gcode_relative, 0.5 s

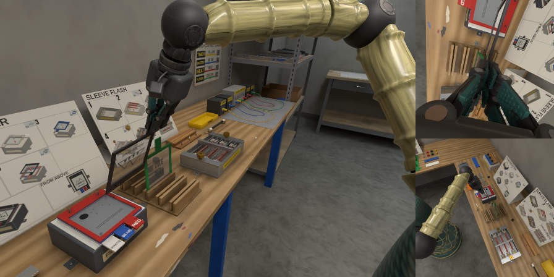R 683 66 1159, 39 1 -92, 90 22 38, 3. Base. Camera 241 396 1364, 59 -70 -41, -75 -66 6

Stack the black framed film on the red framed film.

G91 G1 X-6.7 Y56.0 Z-32.5 A3.8 B-19.5 C-1.8 S0.0
